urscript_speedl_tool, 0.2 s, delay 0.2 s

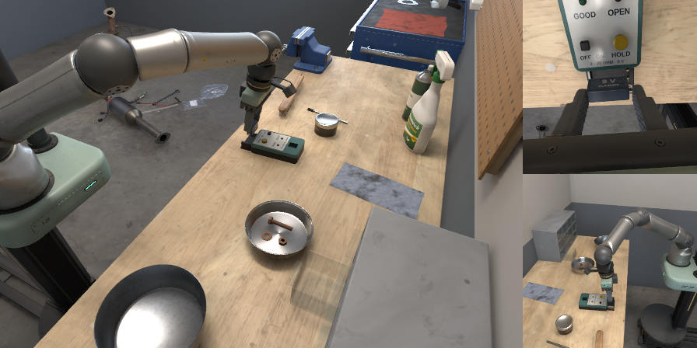R -25 524 784, -16 98 6, -38 0 -92, 48. Camera 1484, 0 68 73, 100 0 0

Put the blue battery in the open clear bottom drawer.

speedl(in_tool([0.006, 0.012, -0.017, 0.00, 0.04, 0.00]), a=5)
rq_move(149)
